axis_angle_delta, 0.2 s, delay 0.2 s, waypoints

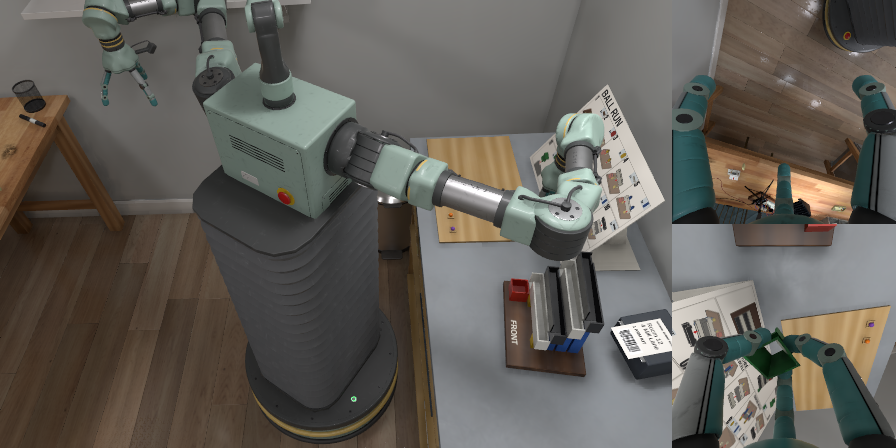R 335 -524 183, 0 1 -100, 7 100 1, 21, tips 0 -24 146, 6 4 146, -20 13 146. L 49 607 280, 0 0 -100, 0 -100 0, 142, tips 0 82 147, 71 -41 147, -71 -41 147. Base. Camera -608 -653 1170, 49 42 -77, 58 -81 -7

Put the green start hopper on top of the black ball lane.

right position: -6.3 -6.4 3.9; rotation: 0.00 0.01 -1.00 19.2; gripper: 0.6; thumb: 0.0 0.6 -0.2; index: -0.7 -0.3 -0.4; middle: 0.9 -0.7 -0.4
left position: 0.0 0.0 0.0
base: 0.0 0.1 0.1
